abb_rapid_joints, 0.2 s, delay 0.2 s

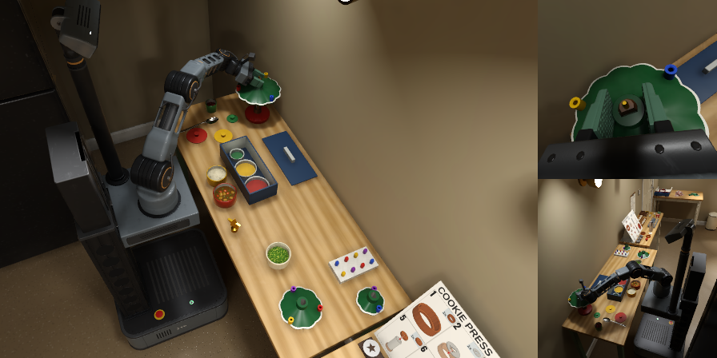R joints -46 49 66 -69 64 -75, 608 347 209, 79 -39 -47, -44 -90 1, 37. Torso joints 484. Base. Camera -2 -966 1397, 29 54 -79, 91 -40 6
MoveAbsJ [-46.4,48.9,65.7,-69.0,64.2,-75.2], vmax, fine, tool0;
g_MoveTo 37.2;
Set_torso [483.6];
Set_base [0.0,0.0,0.0];

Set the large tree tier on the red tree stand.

MoveAbsJ [-46.4,50.9,68.7,-72.6,61.6,-69.9], vmax, fine, tool0;
g_MoveTo 27.0;
Set_base [0.1,0.0,0.0];
